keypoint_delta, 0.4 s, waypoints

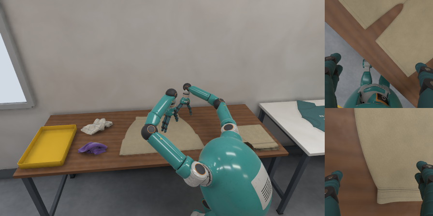R 181 993 1543, -12 96 -25, -94 -19 -28, 126, tips 0 -75 146, 12 74 147, -12 74 147. L 56 838 1161, 0 100 0, 62 0 78, 126, tips 0 75 145, 12 -74 147, -12 -74 147. Base. Camera 1877, 0 52 85, 100 0 0

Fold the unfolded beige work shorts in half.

R470473525525490518511529555 L500500500500500500500500500 B500500500
